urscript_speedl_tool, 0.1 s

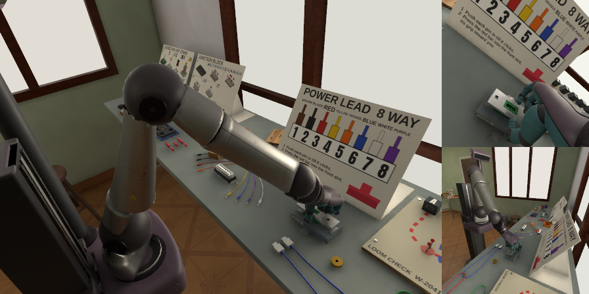R 198 611 554, -1 100 2, 81 0 59, 18, tips 17 23 107, 17 68 108, 6 45 63, -10 43 56, -22 42 51. Base. Camera 650, -7 53 84, 99 12 0

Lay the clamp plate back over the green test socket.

speedl(in_tool([-0.002, 0.000, 0.042, 0.00, 0.00, 0.00]), a=5)
rq_move(249)
set_thumb([0.000, 0.000, 0.000])
set_index([0.000, 0.000, 0.000])
set_middle([0.000, 0.000, 0.000])
set_ring([0.000, 0.000, 0.000])
set_little([0.000, 0.000, 0.000])
set_base([0.000, 0.000, 0.00])
